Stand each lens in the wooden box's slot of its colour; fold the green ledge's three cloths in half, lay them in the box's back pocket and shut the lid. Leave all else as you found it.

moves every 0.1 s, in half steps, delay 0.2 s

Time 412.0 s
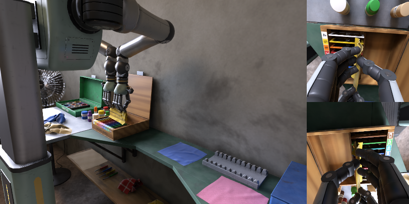C514 R462578519500600500430500429000t500495643i523504645m500511648r477504645e514476477 L441577541500600500571500571000t500507643i523496645m500491647r477497645e382470565

R499502496 L500502498
R502508498 L500508498
R502514500 L502514498
R502518500 L504516501
R507520503502500500500 L507520505502500498500
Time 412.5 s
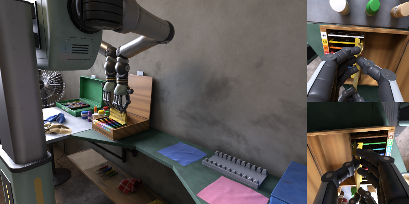C514 R463579519500600500430500429000t500495643i523504645m500511648r477504645e514477477 L441578541500600500570500571000t500507643i523496645m500491647r477497645e383470565

R509520506503500497500 L509522506
R512520508 L509520506503500497500
R512520508502500498500 L510518508
R512520510503500497500 L512520510503500497500
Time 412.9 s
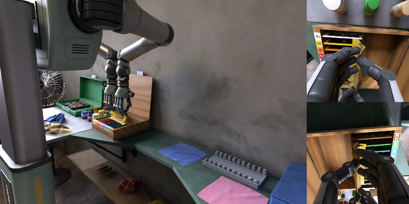C514 R464583520501600501430501429000t500495643i523504645m500511648r477504645e513479477 L443583542501600500570499571000t500507643i523496645m500491647r477497645e384473565

R512520510505500497500 L512520510503500497500
R515518511503500497500 L513518512503500497500
R513518512503500497500 L515516511505500495500
R512518510505502497500 L514518509
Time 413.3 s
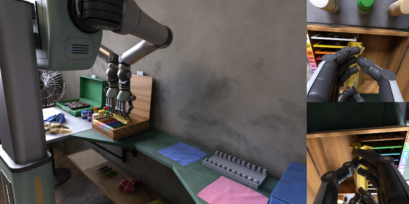C514 R467588523503600503430504429000t500495643i523504645m500511648r477504645e512482477 L445587545503600503570496571000t500507643i523496645m500491647r477497645e385476564

R514518509505500495500 L512518510503500497500
R515518511503500495500 L515518511505500495500
R513516512503500497500 L515518511505500495500
R513516512505500497500 L513518512503500497500
